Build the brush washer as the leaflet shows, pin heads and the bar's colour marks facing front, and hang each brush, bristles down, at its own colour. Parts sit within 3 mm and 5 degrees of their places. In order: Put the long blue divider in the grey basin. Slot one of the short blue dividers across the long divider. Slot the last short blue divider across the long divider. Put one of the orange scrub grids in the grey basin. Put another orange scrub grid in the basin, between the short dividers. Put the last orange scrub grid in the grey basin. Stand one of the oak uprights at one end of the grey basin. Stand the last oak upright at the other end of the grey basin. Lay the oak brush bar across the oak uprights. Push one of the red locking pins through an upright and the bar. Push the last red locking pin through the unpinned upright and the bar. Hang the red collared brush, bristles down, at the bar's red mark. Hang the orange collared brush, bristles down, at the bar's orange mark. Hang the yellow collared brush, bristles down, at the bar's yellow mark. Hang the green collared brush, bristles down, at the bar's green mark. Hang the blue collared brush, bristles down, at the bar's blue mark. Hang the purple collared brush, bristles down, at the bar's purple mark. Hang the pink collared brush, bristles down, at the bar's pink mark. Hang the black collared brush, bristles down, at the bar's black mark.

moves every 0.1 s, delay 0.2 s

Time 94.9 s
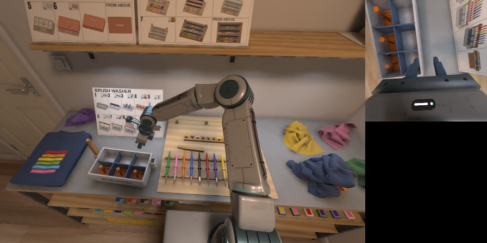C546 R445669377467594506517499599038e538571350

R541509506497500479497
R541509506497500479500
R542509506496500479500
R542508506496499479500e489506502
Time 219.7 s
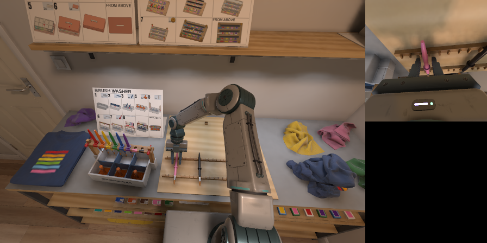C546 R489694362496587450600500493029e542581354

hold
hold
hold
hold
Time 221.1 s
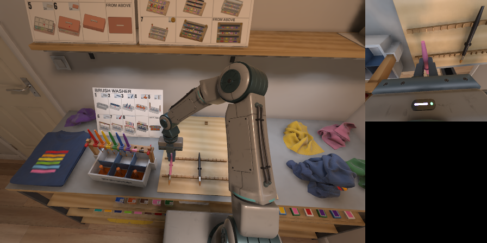C546 R484674356500598478600499492011e537555340

R484473488520501498500
R483473490520501497500e472470453
R481472493520501497500
R480472495520500498500
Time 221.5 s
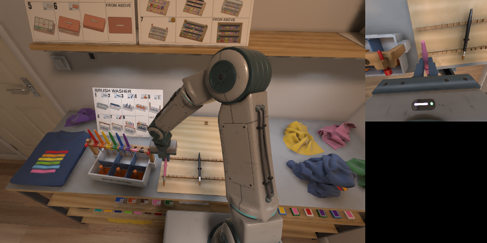C546 R479665351502600502600498491011e525538322

R478472496521500498500
R477472497521501498500
R475471500520501498500
R474471502520501498500
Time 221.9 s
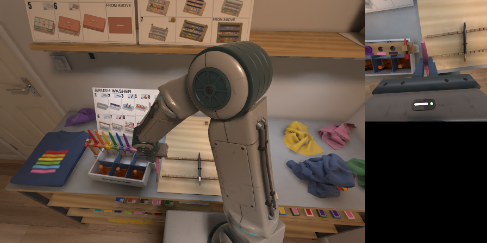C546 R470653348505594533599498489011e516529304

R473471503520501498500
R471470504521501498500
R470470506521501498500
R469470507521500498500
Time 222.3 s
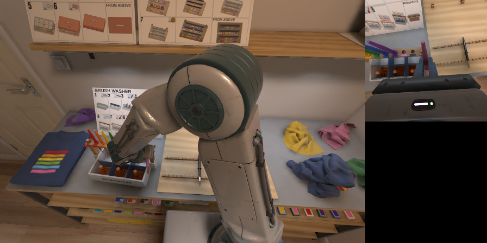C546 R459641349509582557599499487011e509527294

R470470509520500498500
R472470516520500499500
R477473525518500499500
R487483529512500499500
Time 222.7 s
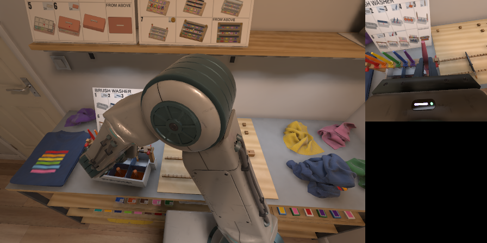C546 R447629352511562578599500487011e502529291

R496493527506500499500
R502498517
hold
hold
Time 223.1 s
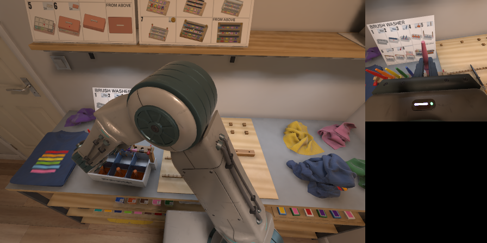C546 R442623362512550586599500486011e496533294

hold
R500500500
R500504500
R500512500499500501500
R500521500
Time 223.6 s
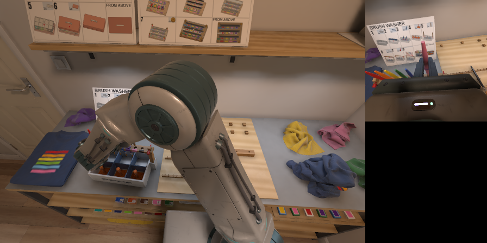C546 R442623363512550586599500486011e496533294

R500527501
R500530500
R500531500
R500531500
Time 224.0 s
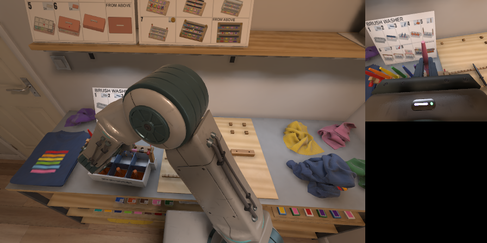C546 R442630363511551585599501486011e493536296

R500530500
R500527499
R501521499
R501513500
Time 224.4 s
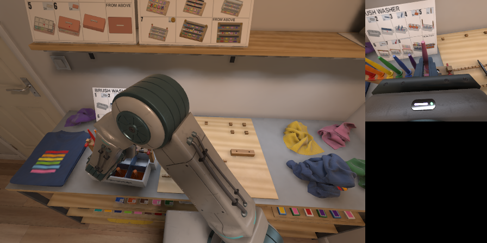C546 R442641363511551585599501486011e486542301

hold
R500501500
hold
hold
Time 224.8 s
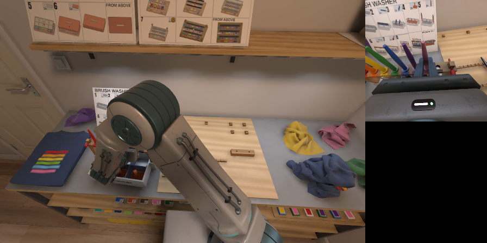C546 R442649363511551585599501486011e483545302

R500500500500500500515
hold
hold
hold
hold
